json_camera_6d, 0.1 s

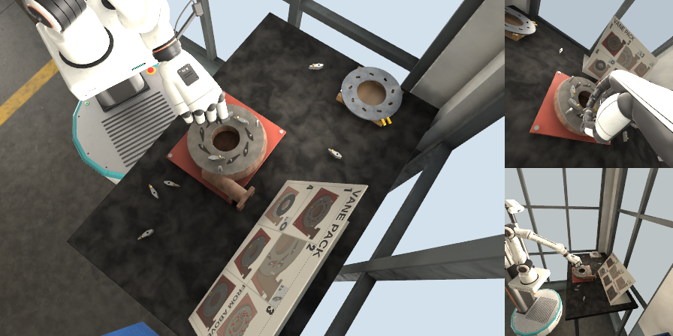R -107 -139 891, 5 39 92, 63 70 -34, 0, tips 25 51 154, 27 79 157, 9 64 89, -15 61 79, -31 60 72. Base. Camera 881, 0 -32 -95
{"arm": {"position": [-0.107, -0.139, 0.891], "rotation": [0.774, -0.597, 0.209, 0.631, 0.700, -0.335], "gripper": 0.000, "thumb": [0.025, 0.051, 0.154], "index": [0.027, 0.079, 0.157], "middle": [0.009, 0.064, 0.089], "ring": [-0.015, 0.061, 0.079], "little": [-0.031, 0.060, 0.072]}, "base": [0.000, 0.000, 0.000]}

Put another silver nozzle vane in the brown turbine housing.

{"arm": {"position": [-0.109, -0.137, 0.896], "rotation": [0.771, -0.599, 0.216, 0.634, 0.696, -0.336], "gripper": 0.000, "thumb": [0.025, 0.056, 0.152], "index": [0.027, 0.075, 0.154], "middle": [0.009, 0.065, 0.089], "ring": [-0.015, 0.062, 0.079], "little": [-0.031, 0.060, 0.072]}, "base": [0.000, 0.000, 0.000]}
